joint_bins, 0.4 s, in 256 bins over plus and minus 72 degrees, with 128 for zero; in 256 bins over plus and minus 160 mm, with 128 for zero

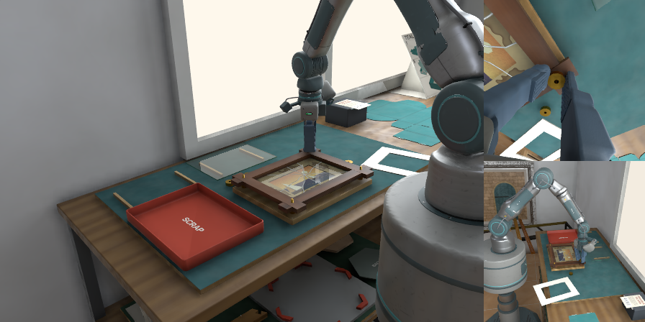R joints 1 38 108 -5 31 130, 568 -17 72, 5 -4 -100, 80 -60 6, 23. Torso joints 227. Base. Camera -416 672 557, 83 -39 -40, -45 -89 -6

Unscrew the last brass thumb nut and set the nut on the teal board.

129 128 128 139 128 27 45 128 128 128 128
